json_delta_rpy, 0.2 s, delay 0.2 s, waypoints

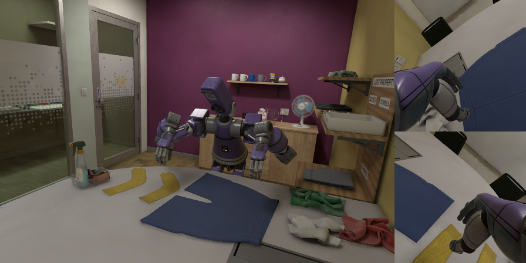R 641 -170 193, 0 0 -100, 100 0 0, 47, tips 15 16 124, 21 78 125, 4 78 125, -12 78 122. L 620 269 194, 0 -1 -100, -100 0 0, 46, tips 15 -16 124, 21 -78 125, 4 -77 125, -12 -79 121. Base. Camera 1682 357 617, -92 -32 -22, -34 94 4

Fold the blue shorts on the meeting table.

{"right": {"position": {"x": -0.7, "y": -0.5, "z": 0.3}, "rotation": {"roll": 0.2, "pitch": 0.1, "yaw": 0.0}, "thumb": {"thumb_x": 0.1, "thumb_y": -0.1, "thumb_z": 0.0}, "index": {"index_x": 0.0, "index_y": 0.2, "index_z": 0.5}, "middle": {"middle_x": 0.0, "middle_y": -0.1, "middle_z": 0.0}, "ring": {"ring_x": 0.0, "ring_y": -0.2, "ring_z": 0.0}}, "left": {"position": {"x": -0.5, "y": -0.6, "z": 0.2}, "rotation": {"roll": 0.1, "pitch": 0.0, "yaw": 0.0}, "thumb": {"thumb_x": 0.1, "thumb_y": 0.3, "thumb_z": 0.0}, "index": {"index_x": 0.0, "index_y": 0.5, "index_z": 0.1}, "middle": {"middle_x": 0.0, "middle_y": 0.3, "middle_z": 0.1}, "ring": {"ring_x": 0.0, "ring_y": 0.2, "ring_z": 0.0}}, "base": {"forward": 60.7, "left": 58.5, "turn_left": -4.0}}
